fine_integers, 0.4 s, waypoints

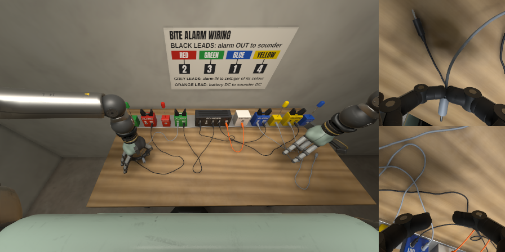R 429 -515 127, 10 14 -99, -64 76 5, 24, tips 0 -22 129, 23 102 130, 0 20 130, -23 103 129. L 388 232 76, -14 -3 -99, 56 -83 -5, 0, tips 0 14 129, 23 -87 141, 0 -3 132, -23 -86 141. Base. Head 0 52. Camera 129 -2 661, 62 0 -79, 0 -100 0
42942,-51505,12707,-10227,28183,1528,2409,0,-2162,12858,2303,10209,12950,0,2017,13048,-2303,10274,12908,38777,23175,7618,-29848,-9226,2234,0,0,1355,12885,2303,-8696,14066,0,-256,13167,-2303,-8598,14107,0,0,0,-15,9028

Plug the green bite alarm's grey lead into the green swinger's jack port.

42957,-51493,12698,-10230,28186,1518,2408,0,-2150,12863,2303,10199,12961,0,2006,13057,-2303,10283,12932,41877,25499,7395,-26890,-16417,1862,0,0,6,12037,2303,-8358,14222,0,1948,11421,-2303,-8240,14266,-9,-6,-1,-44,9040
